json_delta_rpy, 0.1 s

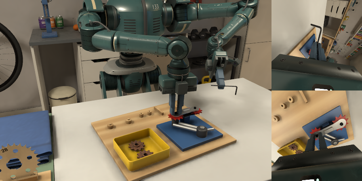R 567 -48 887, 0 0 -100, 12 99 0, 14. L 515 160 926, 80 -35 -49, 45 -19 87, 3. Base. Camera 1187 -393 1271, -87 29 -41, 32 95 -1

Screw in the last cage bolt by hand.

{"right": {"position": {"x": 0.1, "y": 0.0, "z": 0.7}, "rotation": {"roll": 0.0, "pitch": 0.0, "yaw": -8.0}, "grip": 0.00}, "left": {"grip": 0.00}}
